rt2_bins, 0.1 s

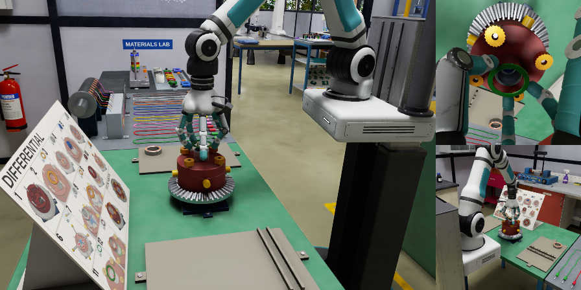R 531 200 165, 0 1 -100, 95 -31 0, 53, tips 0 -34 146, 108 -35 133, 20 28 146, -20 28 147, -103 -34 137. Base. Camera 565 1079 513, -8 -92 -37, -100 8 2

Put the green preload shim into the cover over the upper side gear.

0 128 128 128 128 128 128 194 128 128 128 128 128 128 128 128 128 128 128 128 128 128 128 128 128 128
